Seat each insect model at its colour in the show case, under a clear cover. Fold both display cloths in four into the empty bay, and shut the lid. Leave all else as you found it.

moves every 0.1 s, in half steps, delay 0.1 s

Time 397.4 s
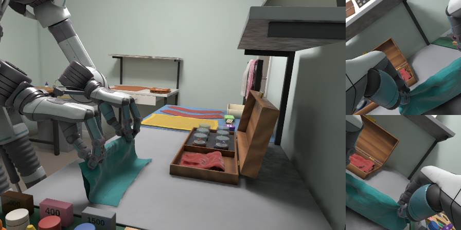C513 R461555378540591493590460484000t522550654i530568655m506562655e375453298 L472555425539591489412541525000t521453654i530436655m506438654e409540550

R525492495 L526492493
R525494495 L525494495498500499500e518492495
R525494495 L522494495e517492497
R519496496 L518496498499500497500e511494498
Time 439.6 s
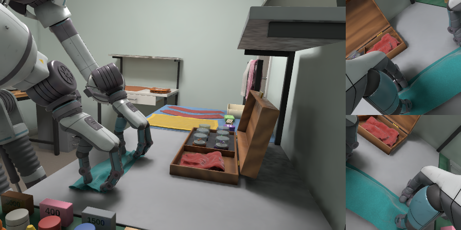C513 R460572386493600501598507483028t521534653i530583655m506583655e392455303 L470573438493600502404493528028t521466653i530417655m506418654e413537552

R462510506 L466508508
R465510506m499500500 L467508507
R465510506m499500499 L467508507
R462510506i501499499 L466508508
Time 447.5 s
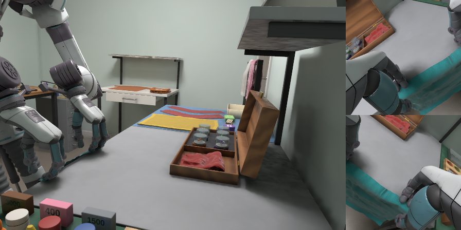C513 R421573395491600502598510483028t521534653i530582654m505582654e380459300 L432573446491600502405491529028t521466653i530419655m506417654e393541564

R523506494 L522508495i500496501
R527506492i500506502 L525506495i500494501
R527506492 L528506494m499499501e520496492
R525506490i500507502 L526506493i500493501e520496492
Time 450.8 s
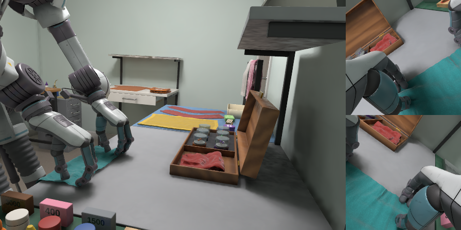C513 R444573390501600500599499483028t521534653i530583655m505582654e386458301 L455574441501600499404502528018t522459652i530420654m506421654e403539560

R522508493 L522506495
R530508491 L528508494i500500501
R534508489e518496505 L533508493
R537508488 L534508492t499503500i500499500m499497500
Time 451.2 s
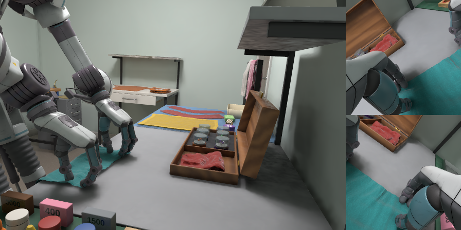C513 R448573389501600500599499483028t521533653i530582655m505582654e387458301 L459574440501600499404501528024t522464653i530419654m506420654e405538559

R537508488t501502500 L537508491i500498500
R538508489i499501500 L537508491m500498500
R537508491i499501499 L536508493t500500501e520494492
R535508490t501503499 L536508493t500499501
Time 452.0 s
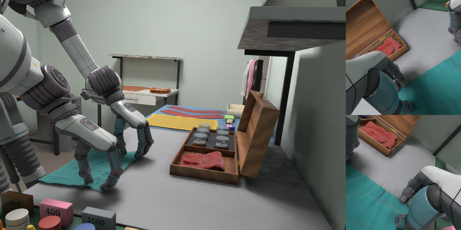C513 R462573386501600500599499483027t522534653i530582654m505582654e392457303 L473574437500600500404500528032t521470654i530418655m506418654e412537554

R535508490500500500500t500512498i500496499m501497500e520496506 L536508493t501494499
R535508490i500495498m500497499 L537508491
R537506491t500506499i500498500 L536508493
R535506490t500500501i500501501m500499500 L536508493t501497500e517492492
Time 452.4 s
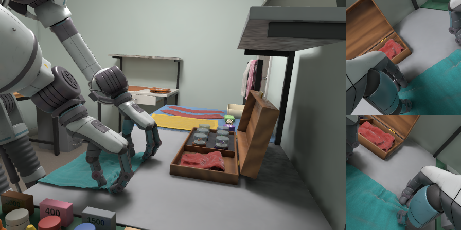C513 R468573385501600500599499483013t522544651i530577653m506579653e395456304 L479574436500600500404500528028t521466653i530418655m506418654e415536552

R535504490t500497501i500503501 L534508492500500500500
R535506490i500503501 L534508492
R535506490 L534508492
R533506490t500499501m500500501 L530508494
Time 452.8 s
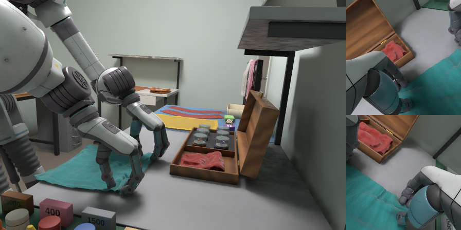C513 R475573383501600500599499483018t522540652i530579654m506578653e397456304 L486574434500600500404500528027t522465653i530418654m506418654e419534549

R526506493i500502501 L525508495
R518506495 L519508496t500499499
R509508497m500499500
Lt500500499
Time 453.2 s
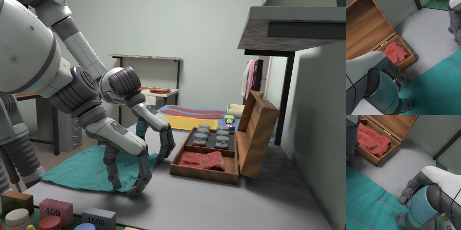C513 R479573382500600500599500483022t521537654i530580655m506578654e399456305 L490574434500600500404500528026t522465653i530418654m506418654e421533547

Ri500499500 Lt499501500
R502508497
hold
Lt499501501i499498501
Lt499502501
R502502497 L500500500i500498501
R502496497 L500494500
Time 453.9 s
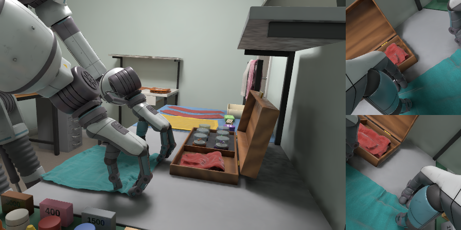C513 R479573382500600500599500483021t521537654i530579655m506578654e399456305 L490574433500600500404500528027t522465653i529418655m506418654e421533547

R501484498497500501500 L500482500i500498500
R497472501 L498470499499500502500i500499500
R487468506499500502500t500496500i500501500m500503500e492480494 L487466501501500503500i500501500e509490504
R477472509501502503500t500495500i500503500m500505500 L476472503502500504500e507492504
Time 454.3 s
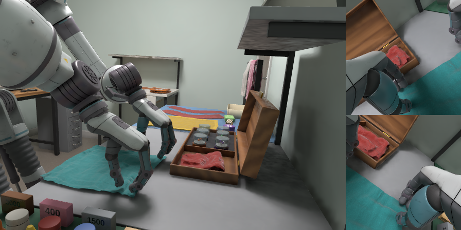C513 R479569382500600499599500483019t521539653i530579655m506578654e398454305 L490569433500600500404500528029t521467653i529416655m506418654e422533547

R481482507 L480484501
L490496501i500500499
R498502499t500499500
hold
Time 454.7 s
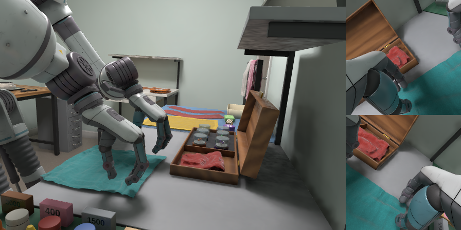C513 R476566383499600499598501482027t521534653i530582655m506582654e397452304 L487566434499600501404498528029t521467653i530418655m506418654e423532548

hold
R487490506501500503500t500497500i500503500m500502500 L487490501501500503500t500503499i500497500m500497500
R477480509501500506500t500494500i500506500m500506500 L476478501499498504500t500507499i500494500m500493500
R471472512501502506500t500491500i500509500m500509500 L469472503499498504500t500509500i500491500m500491500
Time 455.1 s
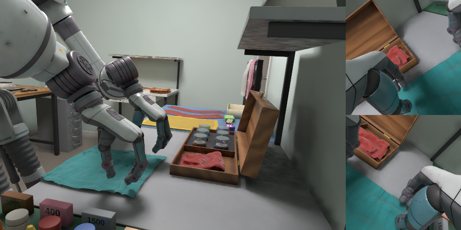C513 R475565384498600500598502482031t521532653i530584655m506584654e396452304 L486565434497600501404497528032t521468653i530416654m506416654e423532548

R469476511t500490500i500510500m500510500 L467476502501498506500t500511500i500490500m500490500
R463484512501500503500t500489500i500511500m500511500 L465484506t500511500i500489500m500489500
R463494509501500503500t500490500i500510500m500510500 L465492506t501509500i500491500m500491500
R460500510i500506500 L463500509
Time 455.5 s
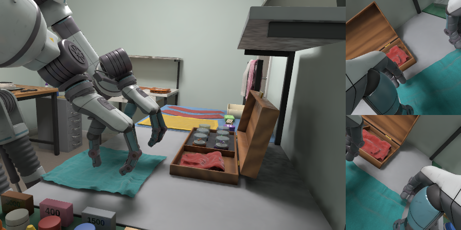C513 R468560386496600500598504482056t521520653i530597655m506597654e393450302 L479561435495600501404495527058t521481653i530403654m506402654e422533548

R459498511501500503500 L463500509502500501500e491504511
R457498510 L463498509t500501500
R458500508e489494495 L465500510501500503500
R461502508e491496496 L464500507
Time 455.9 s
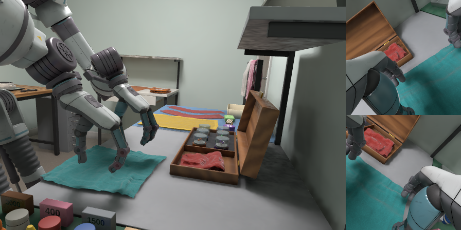C513 R460560388494600500598506482065t521515653i530601655m506601654e389451301 L472560436495600501404495527065t522485653i530399654m506399654e419534550

R465500510501500503500 L467500507
R471500507 L473500504502500501500
R479500506 L482502505
R489500502 L492500502
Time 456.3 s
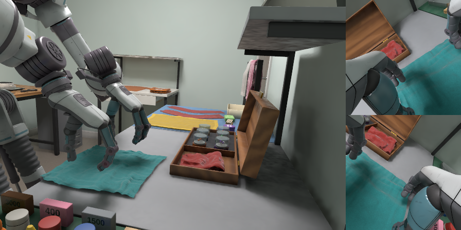C513 R453560389494600501598506482065t521515653i530601655m506602654e387450300 L465560438494600502404493527066t522485653i530399654m506399654e416535552

L497500501
hold
hold
R498504499t500497500i500502500m500502500 L498504499t500502500i500498500m500498500
R498510499499500497500 L497508501
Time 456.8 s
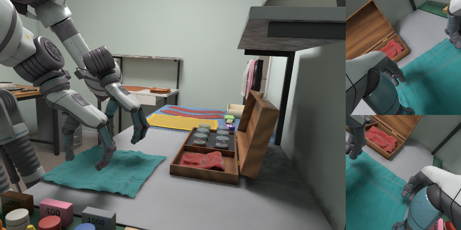C513 R452560389493600501598507482065t521515653i530601655m506602654e387451300 L465560438493600502404493527066t522485653i530399654m506399654e416535552

R497516501 L497516501499500497500
R497520501499500497500 L497520501498500496500
R497522501499500497500 L496524502498500496500
R496524502501500496500 L496526502498500496500
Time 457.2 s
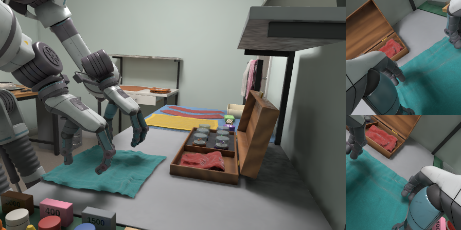C513 R452563389495600500598505482070t521513653i530603655m506603654e387452300 L464563438495600501404495527069t521487653i530397654m506397654e414536553

R496524502499500494500 L496526502499500494500
R496524502499500494500 L497526501
R497526501 L497526501499500497500e493500510
R500526500 L498526499
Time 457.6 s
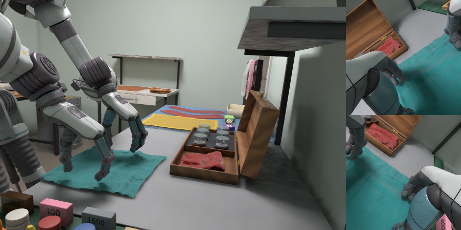C513 R451568390498600500598502482070t521513653i530603655m506603654e389455301 L464568438498600501404498527069t521487653i530397654m506397654e411537554

R500524500 L500524500
R500522500 L500522500
R500516500 L500518500
R500512500 L500512500
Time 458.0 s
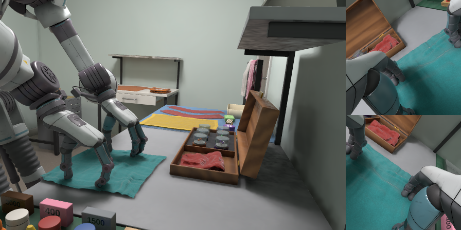C513 R451573390498600500598501482070t521513653i530603655m506603654e390457302 L464573438498600500404498527069t521487653i530397654m506397654e410537555

L500506500
Ri500501500
Lm500499501
hold
Li500499501
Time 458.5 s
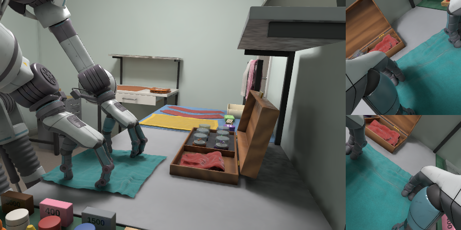C513 R451573390499600500598500481070t521512653i530603654m506603654e390458303 L464574438499600500404499527069t521487653i530397654m506397654e409538556

Rt500504500i500496500m500497500 Lt500496500i500504500m500503500
Rt500505500i500495500m500495500 L500506500500500500500t500494500i500505500m500505500
Ri500495500
R498506499t500504500i500495500m500496500 Lt500496500i500505500m500504500
Rt500504500i500495500m500496500 Lt500496500i500505500m500504500
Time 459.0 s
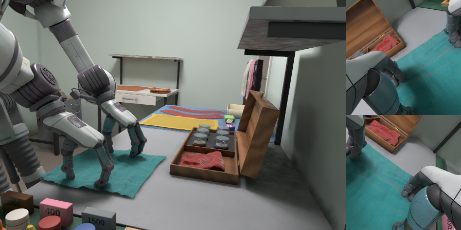C513 R452573390500600500598500481062t521517653i530600654m506599654e391458302 L464574438500600500404500527061t521482653i530400654m506402654e409538556

Rt500504500m500496500 Lt500496500i500505500m500504500
Rt500504500i500495500m500496500 Lt500496500i500505500m500504500
Rt500504500i500495500m500496500 Lt500496500i500505500m500504500
Rt500504500m500496500 Lt500496500i500505500m500504500
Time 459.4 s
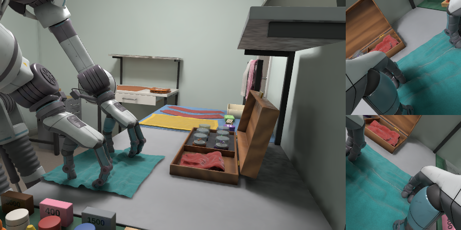C513 R452573390500600500598500481053t521522653i530597654m506594654e390458302 L464574438500600500404500527053t521479653i530404654m506407654e409538556

Rt500504500i500495500m500496500 Lt500496500i500505500m500504500
Rt500504499m500496500 Lt500496500i500505500m500504500
Rt500504500i500495500m500496501 Lt500496500i500505500m500504500
Rt500504500i500495500m500496500 Lt500496500i500505500m500504500
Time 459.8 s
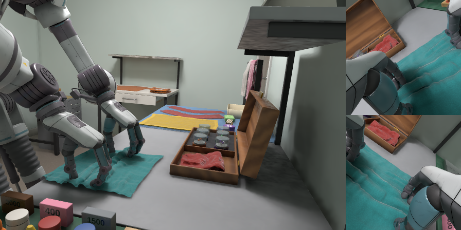C513 R452573390500600500598500481044t521527653i529595654m506589654e390458302 L464574438500600500404500527044t522475653i529409655m506412654e409538556

Rm500495500 Lt500496500i500505500m500504500
Rt500504500i500495500m500495500 Lt500496500i500505500m500504500
Rt500504500m500495500 Lt500496500i500505500m500504500
Rt500504500i500495500m500495500 Lt500496500i500505500m500504500
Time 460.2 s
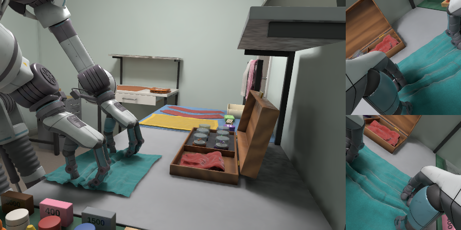C513 R452573390500600500598500481036t522531653i529591654m506583655e390458302 L464574438500600500404500527035t522471653i529415655m506417654e409538556

Rt500504500i500495500m500495500 Lt500495500i500505500m500504500
Rt500504500m500495500 Lt500495500i500505500m500504500
Rt500504500i501495500m500495500 Lt500495500i500505500m500504500
Rt500504500i501495500m500495500 Lt500495500i500505500m500504500
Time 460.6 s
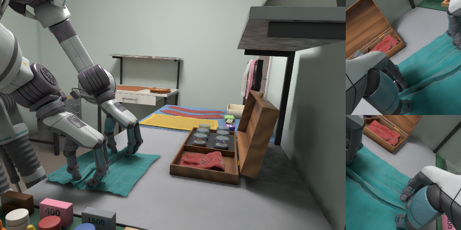C513 R452573390500600500598500481026t522535653i529587654m506577655e390458302 L464574438500600500404500527025t522467653i529420655m506422654e409538556

Rt500504500i500495500m500495500 Lt500495500i500505500m500504500
Rt500505500i500496500m500495500 Lt500494500i500505500m500504500
Rt500505500i500496500m500495500 Lt500494500i501505500m500504500
Rt500505500i500496500m500495500 Lt500494500i501505500m500504501
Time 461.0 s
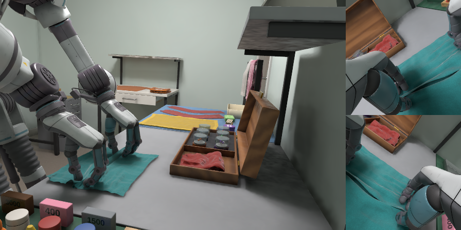C513 R451573390499600500598501482015t522540654i530581654m506571655e390458302 L463574438499600500404499527015t521462654i529426655m506427654e409538556

Rt500505500i500496501m500494500 Lt500493500i500506500m500504501
R501506498500500500500t500506500i500496501m500494500 Lt500493499i500506500m500505500
Rt500506500i500495500m500494500 Lt500492499i500506499m500506499
Rt500506500i500493500 Lt500493499i500506499m500506499
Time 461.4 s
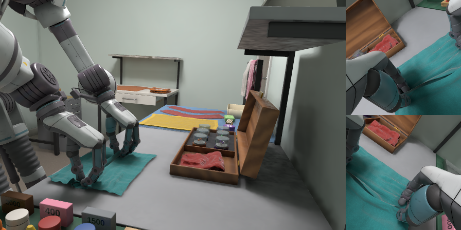C513 R452573390500600500598500482003t522546654i530575655m506564655e390458302 L463574438499600500404499527002t521456654i530433655m506433655e409538556

Rt500506499i500493499m500497499 Lt500494500i500505500m500505500
Rt500507499i500493499 Lt500497499i500501499m500501499
Rt500503499i500493499 Lt500492498i499505498m500503499
Ri500495500m500499499 Lt501488496i499508497m500504498
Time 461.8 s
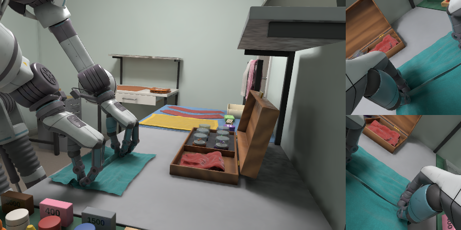C513 R451573390499600500598501482000t522549654i530568655m506562655e390458302 L463574438499600500404499527000t521454654i530435655m506437654e409538556

Ri500494499 Lm500504499
Rt500505499i500498499
Rt500509497i500496498m500498499
Rt500512497i500494498m500497499
hold
Rt500512497
Ri499493497m501497498
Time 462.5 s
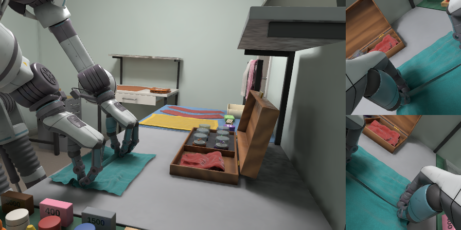C513 R451573390499600500598501482000t522549654i530566655m505561655e390458302 L463574438499600500404499527000t521454654i530435655m506438654e409538556

R499504497t501516495i499490496m501495498 L502504501t502484495i499511496m500504498
R499500497t501518494i499489496e504494501 L502500501t502482495i499512496
R501492498 L502490501t502482494
R500480500m500494497 L500480500m501504498
R500472500 L500470500t502481494
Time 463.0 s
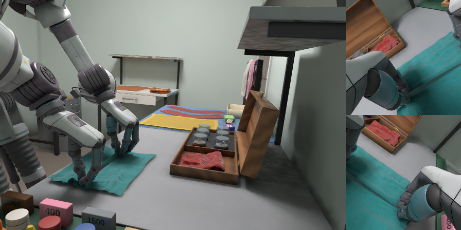C513 R452572390499600500598501482000t522550654i530567655m506561655e391457302 L464572438499600500404499527000t521454654i529436655m505439654e409538556

R499468502 L498468499
R503468502i499488495 L504468498
R508470498 L507470497e521492494
R511470498499500497500 L512470496
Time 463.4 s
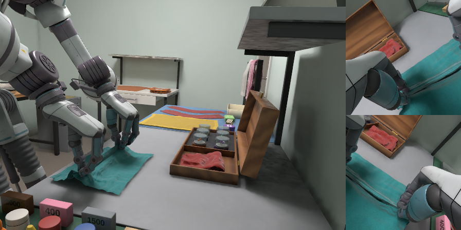C513 R452565390499600500598501482000t522550654i530567655m505561655e388455301 L464566438500600500404500527000t521454654i529435655m506439654e411537555

R514470497 L511472498500500500500
R513472499 L512470496499500497500
R513472499499500497500 L509470497
R511470498 L511470495499500497500
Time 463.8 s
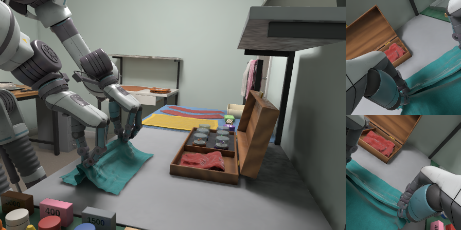C513 R455559389501600500598499482000t521550654i530567655m505561655e386452300 L466560437501600500404501527000t521454654i529435655m506439654e415536553

R511470498 L512472496
R511470498e497484498 L512470496499500497500
R513470499499500497500e499482497 L512470496
R516472498e498488499 L512472496
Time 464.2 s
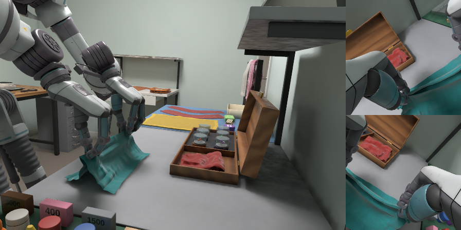C513 R457553389502600500598498482000t521550654i530567655m505561655e385450299 L469554436502600499404502527000t521454654i529435655m506439654e417535551

R517476497499500497500e497492498 L514476497498500499500
R519478496 L518476495499500497500
R522478495499500497500 L522478495499500497500
R525478495 L525478495499500497500
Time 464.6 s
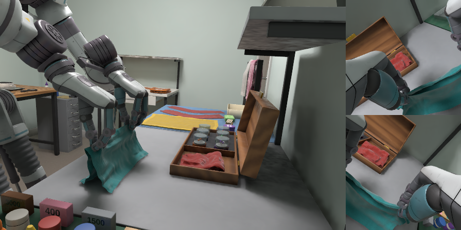C513 R461548389504600499598496482000t521550654i530567655m505561655e384448299 L472549435503600499404504527000t521454654i529435655m506439654e420533550

R526480493499500497500 L524482497499500497500e518486498
R526480493499500497500 L522482495
R526480493 L523480494499500497500
R525482495499500497500 L522482493
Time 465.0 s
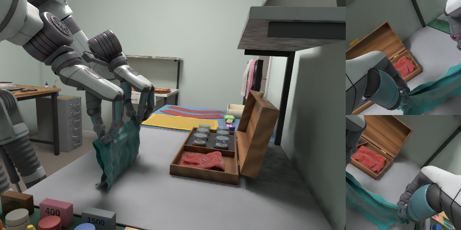C513 R466544387506600499598494482000t521550654i530567655m505561655e384446299 L477544435505600499404505527000t521454654i529435655m506439654e424531549

R525482495 L523480494499500497500i500513495
R526480493499500497500 L523478494
R526480493499500497500 L522480495498500496500
R526482493499500497500 L525482495
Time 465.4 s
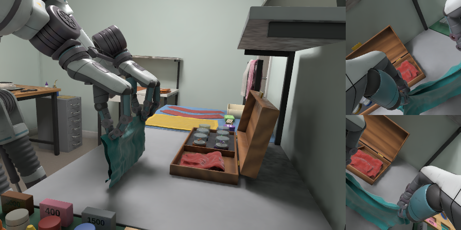C513 R471540386507600499598493482000t521550654i530567655m505561655e385445299 L482540433507600498404507527000t521454654i531436655m506439654e427529546

R526484493499500497500 L525486495
R529488493 L528488494499500497500
R529492493499500497500 L529492493
R529494493 L530494494
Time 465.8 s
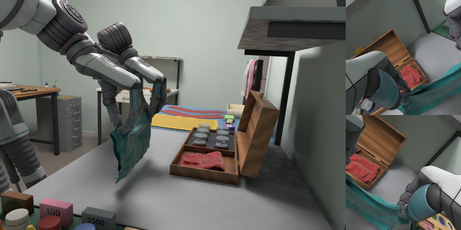C513 R477537385509600498598491482000t521550654i530567655m505561655e386444299 L487538432508600498404509527000t521453654i531436655m506439654e430528545

R529494493499500497500 L530494494498500499500e517488497
R526496493 L525496495
R519498496 L519496496499500497500
R511498498 L511498498
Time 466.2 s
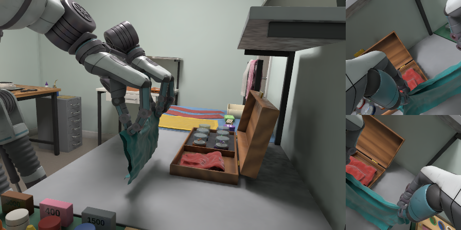C513 R482536383510599498598490482000t521550654i530567655m505561655e388444300 L493537431509600497404509527000t521453654i531436655m506439654e433526544

hold
R501500498
hold
hold
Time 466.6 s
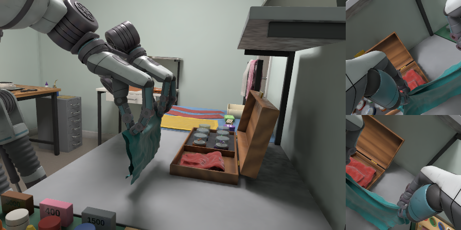C513 R483536383510599498598490482000t521550654i530567655m505561655e388444300 L494536431510599497404510527000t521453654i531436655m506439654e433526543

R500500500 L502500501
hold
hold
hold
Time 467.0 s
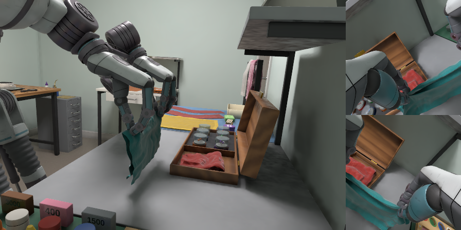C513 R483536383510599498598490482000t521550654i530567655m505561655e388444300 L494536431510599497404510527000t521453654i531436655m506439654e433526544

hold
hold
hold
R497504501 L497504501
